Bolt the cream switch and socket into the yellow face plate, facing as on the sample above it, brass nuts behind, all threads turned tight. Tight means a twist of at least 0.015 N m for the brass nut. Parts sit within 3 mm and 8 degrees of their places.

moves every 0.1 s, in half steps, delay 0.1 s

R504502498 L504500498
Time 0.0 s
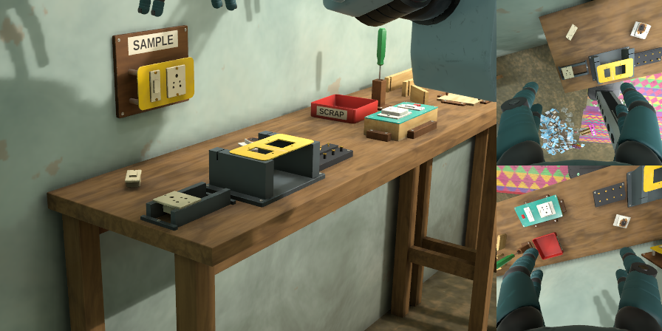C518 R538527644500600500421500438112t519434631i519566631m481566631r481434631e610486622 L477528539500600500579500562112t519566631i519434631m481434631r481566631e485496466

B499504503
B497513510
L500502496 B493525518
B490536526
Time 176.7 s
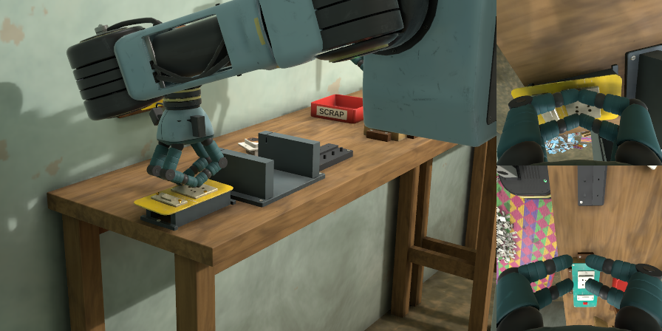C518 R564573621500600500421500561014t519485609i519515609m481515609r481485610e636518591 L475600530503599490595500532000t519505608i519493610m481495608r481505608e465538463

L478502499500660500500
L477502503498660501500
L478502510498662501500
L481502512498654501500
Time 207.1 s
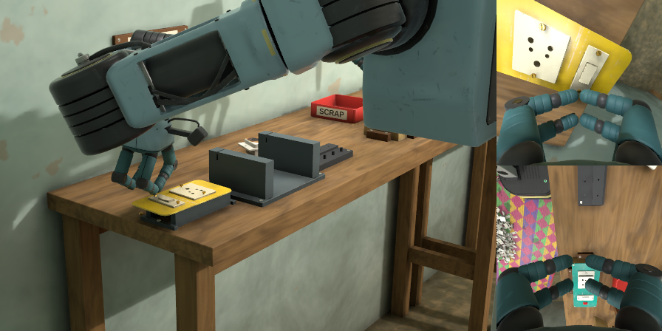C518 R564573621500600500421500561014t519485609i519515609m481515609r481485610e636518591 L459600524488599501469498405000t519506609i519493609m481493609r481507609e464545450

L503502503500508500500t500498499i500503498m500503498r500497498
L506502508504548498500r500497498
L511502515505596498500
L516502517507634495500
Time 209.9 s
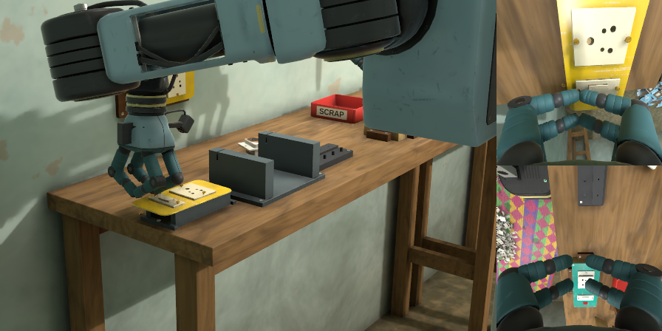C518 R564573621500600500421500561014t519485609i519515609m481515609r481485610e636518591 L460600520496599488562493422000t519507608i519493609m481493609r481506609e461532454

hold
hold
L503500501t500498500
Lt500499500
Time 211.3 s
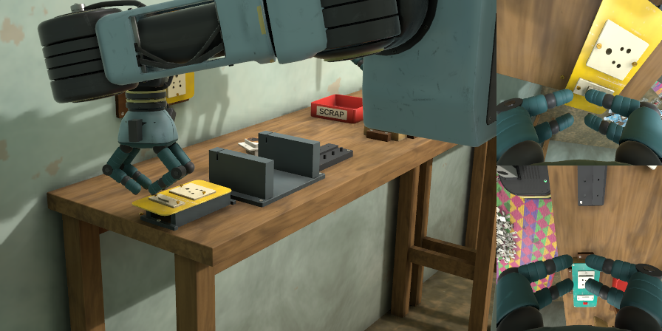C518 R564573621500600500421500561014t519485609i519515609m481515609r481485610e636518591 L464598518505599489600495500013t519514609i519485609m481485609r481514609e461533452

L526502508497348508500
L523500514495346509500
L521500517494346507500
L518500521492346506500
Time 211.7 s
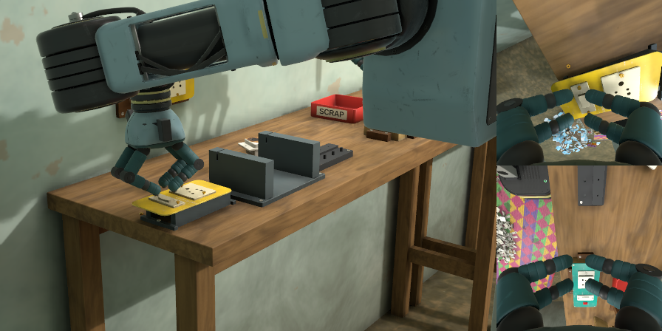C518 R564573621500600500421500561014t519485609i519515609m481515609r481485610e636518591 L467598519508599492573499568013t519514609i519485609m481485609r481514609e461535451

L512502523491348504500
L507502525492348501500
L502502525493348499500
L496502526495348498500
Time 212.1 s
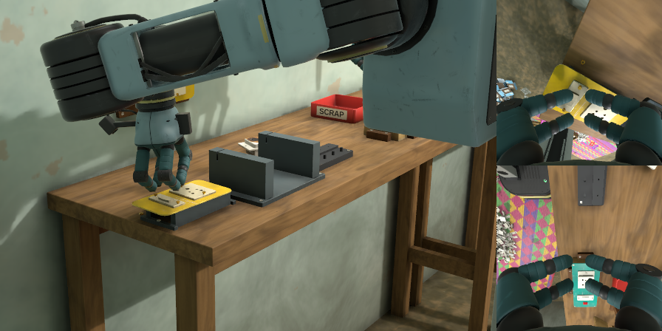C518 R564573621500600500421500561014t519485609i519515609m481515609r481485610e636518591 L469598523512599497487504599013t519514609i519485609m481485609r481514609e462537452

L492502521495348498500
L488502518497346499500
L483500516500346500500
L481500512501348502500
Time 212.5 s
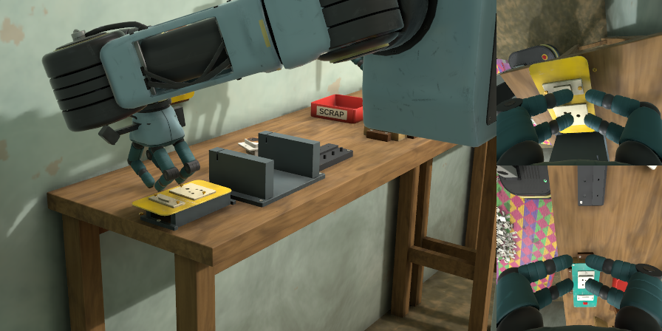C518 R564573621500600500421500561014t519485609i519515609m481515609r481485610e636518591 L467598527511599506417506555013t519514609i519485609m481485609r481514609e462539450

L480500509502348504500e497504462
L479502503500348504500e497504464
L480502498501346506500e498504470
L482502493499346507500
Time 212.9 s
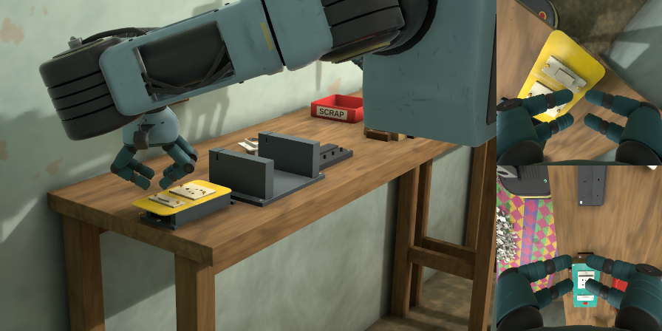C518 R564573621500600500421500561014t519485609i519515609m481515609r481485610e636518591 L463598528503599511401504485013t519514609i519485609m481485609r481514609e462540448

L484500488497348508500
L487502486494354507500
L491508489493382505500
L496514491495418504500
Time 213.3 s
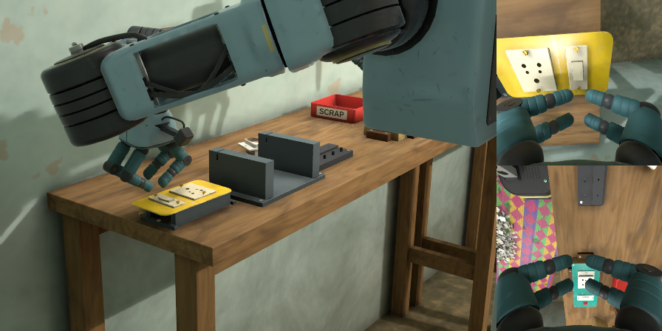C518 R564573621500600500421500561014t519485609i519515609m481515609r481485610e636518591 L460598525491599506444500417013t519514609i519485609m481485609r481514609e463543449

L498512495497454503500
hold
hold
hold
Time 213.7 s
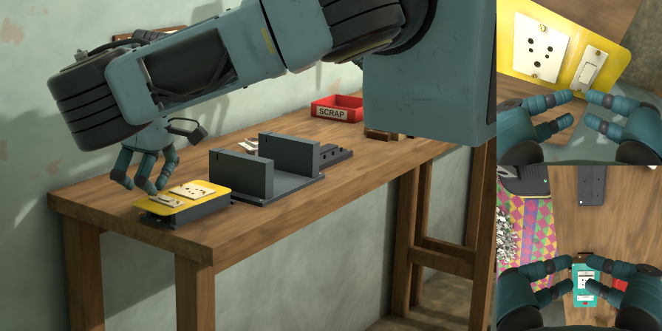C518 R564573621500600500421500561014t519485609i519515609m481515609r481485610e636518591 L459600524488599502469498405013t519514609i519485609m481485609r481514609e464544450

hold
hold
Lt500495500i500505500m500505500r500496500
hold
Lt500495500r500495500
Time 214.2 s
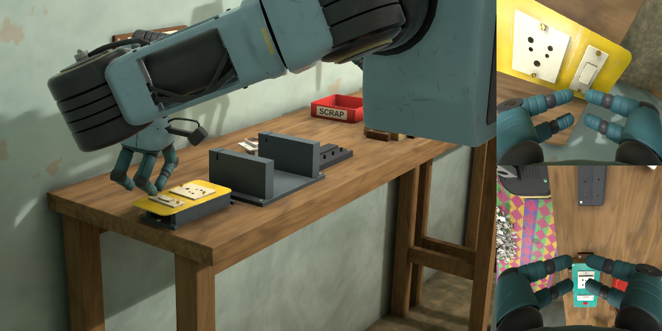C518 R564573621500600500421500561014t519485609i519515609m481515609r481485610e636518591 L459600524488599501469498405007t519511609i519488609m481488609r481512609e464544450

Lt500495500i500505500m500505500r500495500
Lt500495500i500505500m500505500r500496500
Lt500495500i500505500m500505500r500495500
L503502501t500499500i500501500m500501500r500499500
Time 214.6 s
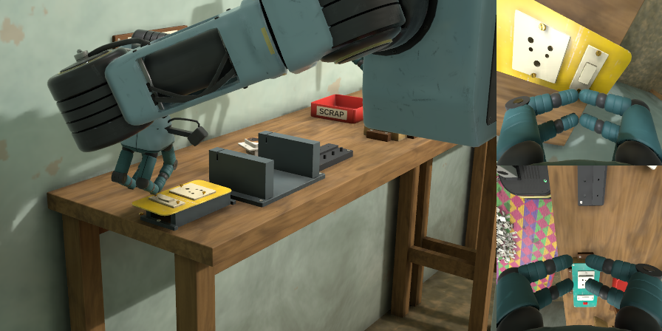C518 R564573621500600500421500561014t519485609i519515609m481515609r481485610e636518591 L459600524488599501469498405000t519506609i519493610m481493609r481507609e464544450

L503504503499508498500t500498499i500503498m500502498r500497499
L506504508503550497500m500503498
L511502515505598496500
L516502517507634495500
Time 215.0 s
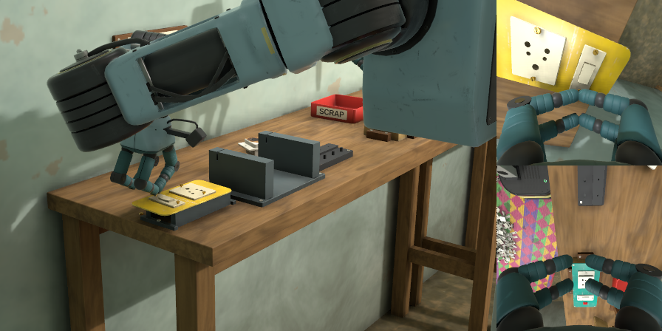C518 R564573621500600500421500561014t519485609i519515609m481515609r481485610e636518591 L460600525490599505449499414000t519506609i519493609m481494609r481506609e463543449

L521500517508650492500
L523500514505656491500
L526500510505658491500
L528502503503660492500
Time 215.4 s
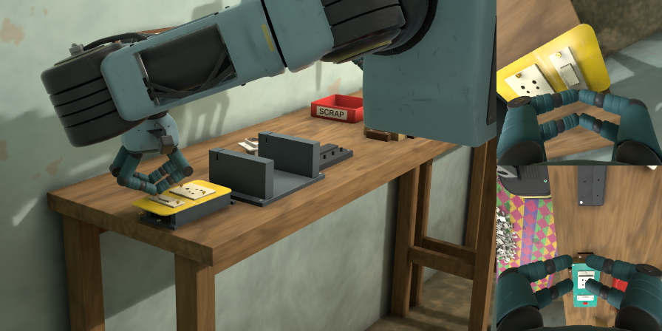C518 R564573621500600500421500561014t519485609i519515609m481515609r481485610e636518591 L463600528502599511402504481000t519506609i519493609m481494609r481506609e462541448

L528502499502660495500
L525502493501660497500
L523502488500660500500t500499499m500502499
L520502485501660502500
